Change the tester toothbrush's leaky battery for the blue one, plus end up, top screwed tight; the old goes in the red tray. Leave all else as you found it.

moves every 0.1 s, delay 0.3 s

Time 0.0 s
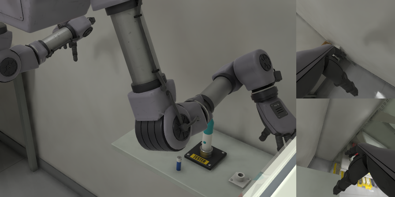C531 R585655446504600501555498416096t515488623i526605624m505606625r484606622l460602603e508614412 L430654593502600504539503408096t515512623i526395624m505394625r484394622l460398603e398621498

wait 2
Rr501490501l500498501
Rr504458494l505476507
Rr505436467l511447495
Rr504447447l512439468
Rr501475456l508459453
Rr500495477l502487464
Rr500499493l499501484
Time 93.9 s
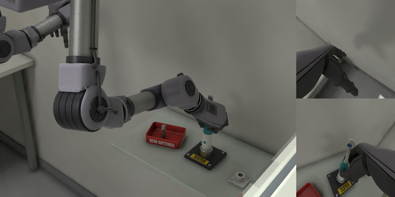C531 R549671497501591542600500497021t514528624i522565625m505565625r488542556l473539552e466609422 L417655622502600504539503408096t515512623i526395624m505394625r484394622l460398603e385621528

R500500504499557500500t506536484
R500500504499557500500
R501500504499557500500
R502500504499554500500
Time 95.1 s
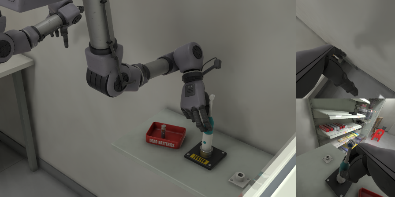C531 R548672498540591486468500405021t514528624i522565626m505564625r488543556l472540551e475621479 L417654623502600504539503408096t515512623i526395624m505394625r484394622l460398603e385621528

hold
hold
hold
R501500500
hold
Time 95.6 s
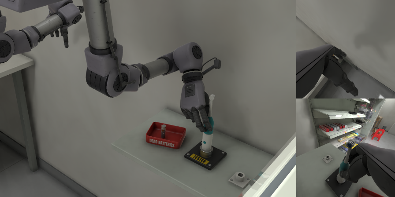C531 R548672498540591487468500405021t515528624i522565626m505564625r488543556l472540551e475621479 L417654623502600504539503408096t515512623i526395624m505394625r484394622l460398603e385621528

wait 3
R502499500t503517495i499491497m500492497
R503499500500499500500t499500500i500499500m500499500
Rt500499500i500501500m500501500
R503499500500498500500
R502500500500496500500t501500500i500501500m500501500
R501500500500493501500t501500500i500501500m500501500
R500500500500487501500t501496500i500505500m500504500
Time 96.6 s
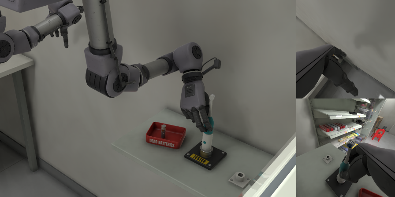C531 R548672498540591487469500405024t514526624i522565626m505565625r488543556l472540551e475621479 L417654623502600504539503408096t515512623i526395624m505394625r484394622l460398603e385621528

R500500499500478500500t501496500m500506500r500498504l500499504
R500500497500462500500t500497500m500505499r500499505
R500501496500448500500t500499500m500502500r500499505l500499504
R500500495500440500500t500501500m500499500r500499505l500499505
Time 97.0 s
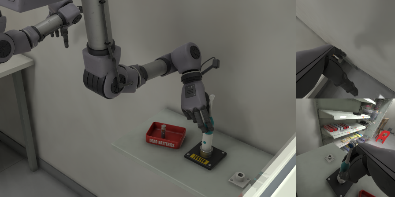C531 R549672498541591491479500402028t515525624i522567626m505568626r488543556l472540551e473621477 L417654623502600504539503408096t515512623i526395624m505394625r484394622l460398603e385621528

R501499496500439499500r500499504
R503499497500438499500r500498504l500499504
R503500498501439500500
R504499498501438500500
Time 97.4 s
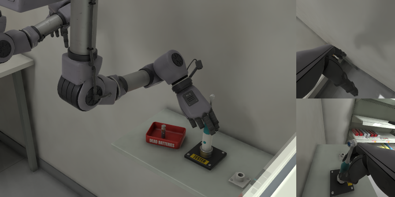C531 R549672498537591519544500410035t515522624i523571626m505572625r488542562l473539556e458621459 L417655623502600504539503408096t515512623i526395624m505394625r484394622l460398603e385621528

R504499499501440500500r500500501
R503499500501447500500
R503498500501457500500
R502499500501459500500
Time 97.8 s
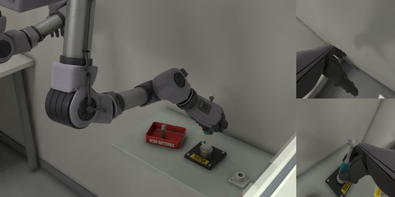C531 R549672498509591540597500477033t515523624i523571626m505571625r489540565l473538560e461613429 L417655622502600504539503408096t515512623i526395624m505394625r484394622l460398603e385621528

R503500500500461501500
R504500501500461501500
R503500502500461501500
R502499502500458501500
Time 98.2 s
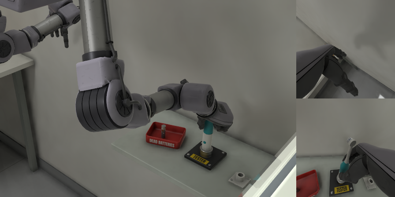C531 R549672498482591538590500544033t515523624i523571626m505571625r489540566l473538560e482602412 L417654623502600504539503408096t515512623i526395624m505394625r484394622l460398603e385621528

R502499503500454501500
R502497504500451501500
R501497505500445501500
R500498504500445501500
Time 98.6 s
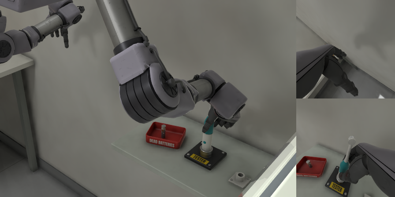C531 R549672497464591521552500585033t515523624i523571626m505571625r489540566l473538560e503594413 L417655622502600504539503408096t515512623i526395624m505394625r484394622l460398603e385621528

R499498504500454502500
R499498503500468502500
R499498501500484501500
hold
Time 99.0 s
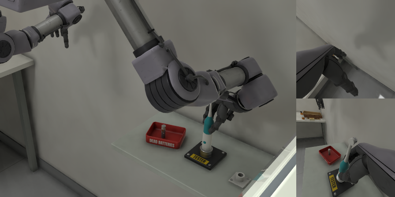C531 R549672498460591492481500598033t515523624i523571626m505571625r489540566l473538560e514603434 L417655623502600504539503408096t515512623i526395624m505394625r484394622l460398603e385621528

R499500499499499500500
R500500500
hold
Rt500502500i500496500m500497500
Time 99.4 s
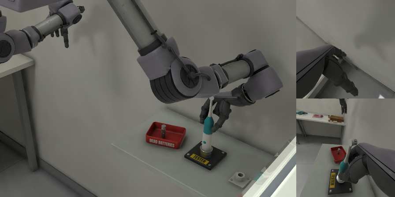C531 R549671498463591481454500589033t515523624i523571626m505571625r489540566l473538560e516606445 L417655623502600504539503408096t515512623i526395624m505394625r484394622l460398603e385621528

R500500500500501500500t500506500i499492500m500494500
Rt500509500i499489500m500491500
R500500500500501500500t500511500i499493499m500492500
R500500499500501500500t500502499i500496498m500499499
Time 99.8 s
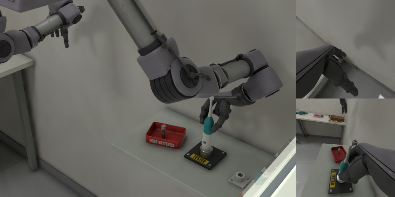C531 R549671498463591481454500589033t515523624i523571626m505571625r489540566l473538560e516606445 L417655623502600504539503408096t515512623i526395624m505394625r484394622l460398603e385621528

R500501499500501500500t502519494i499489496m500492496r500500498l500500498
R500501499500501500500t504534485i498480493m500484492r500500497
R501500500500501500500t505540480i498476491m500480490l500500497
R501500500500503500500t505539481r500500497
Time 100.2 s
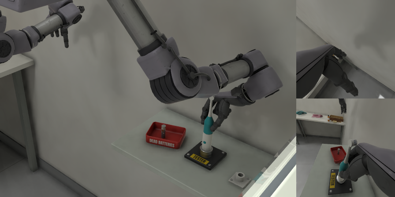C531 R549671498462591481455500589024t515527625i522565626m505566626r489540566l473538560e516606445 L417654623502600504539503408096t515512623i526395624m505394625r484394622l460398603e385621528

R501499500500509500500t505540481i498475490m500479490r500500497l500500498
R501499499500517500500l500500498
R501500499500526500500r500500497l500500498
R501500498500535500500
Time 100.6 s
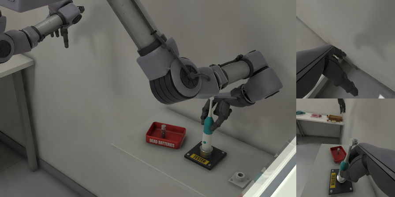C531 R549672498462591482458500591021t515529624i522565626m505565625r489540563l473538557e516605444 L417655623502600504539503408096t515512623i526395624m505394625r484394622l460398603e385621528

R501500497500543500500t507540480m500480491r500501497l500501498
R501501497500548500500
R500501497500548499500
R499501497500546499500r500501498l500501498
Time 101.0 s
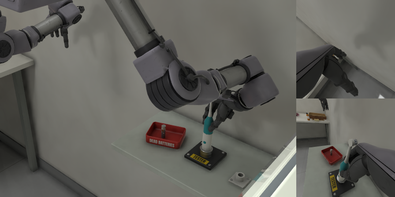C531 R549672498458591493484500599021t514529624i522564626m505565625r489540560l473538555e513601430 L417655623502600504539503408096t515512623i526395624m505394625r484394622l460398603e385621528

R499501498500543499500
R499500499501539500500
R499500499501537499500
R499500500500538499500
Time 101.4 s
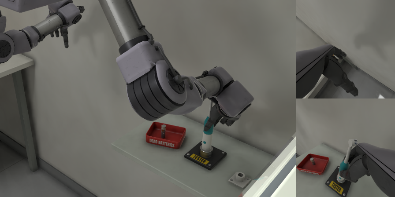C531 R549672498465591523556501583021t515528624i522564626m505564625r488541557l473539553e502594412 L417655623502600504539503408096t515512623i526395624m505394625r484394622l460398603e385621528

R498500500500539499500
R498500500500543500500
R498500501499546500500
R498500501499549499500
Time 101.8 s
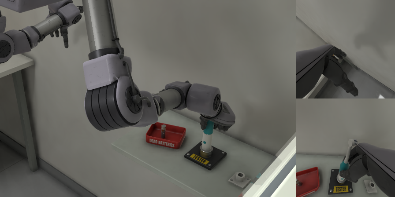C531 R549672497480591537588500547021t515528624i522564626m505564625r488542556l472539552e481602413 L417655623502600504539503408096t515512623i526395624m505394625r484394622l460398603e385621528

R499500502499551499500
R499500502500546499500
R500500502500538500500
R500500502499529500500
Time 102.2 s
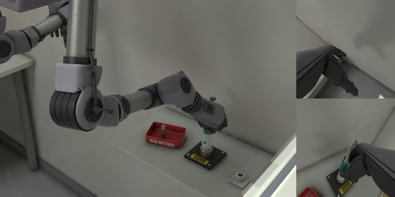C531 R549672497509591541597501477021t514528624i522564626m505564625r488542556l472539552e461612428 L417654623502600504539503408096t515512623i526395624m505394625r484394622l460398603e385621528

R501500502499523500500
R501500502499519500500
R501500502499518500500
R501500502499518500500
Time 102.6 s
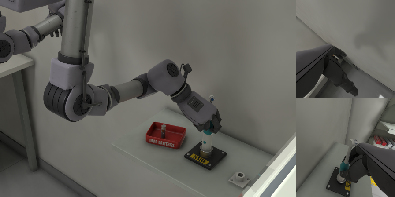C531 R549672497530591530570501429021t514528624i522563626m505564625r488542556l472539552e455618448 L417654623502600504539503408096t515512623i526395624m505394625r484394622l460398603e385621528

R501500502500518500500
R501500502500517500500
R501500502499518500500
R501500502499518500500t510541480i498477491r500501500l500501499
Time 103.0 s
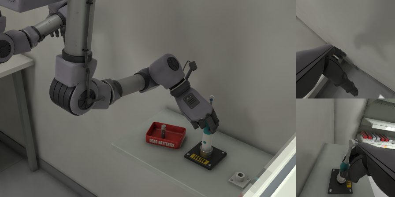C531 R549672498536591522552500414020t513528624i522563626m505564625r488542556l472539552e457620457 L417655623502600504539503408096t515512623i526395624m505394625r484394622l460398603e385621528

R501500501499518500500
R501500501499515501500
R501500501499510501500
R502500501499507500500
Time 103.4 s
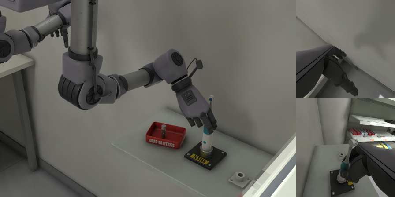C531 R549672498541590512526500403020t512528624i522563626m505565625r488542556l472540551e460621465 L417654623502600504539503408096t515512623i526395624m505394625r484394622l460398603e385621528

R501500501499507500500
R501500501500507500500t512541479
R501500500500506501500
R501500500499506501500
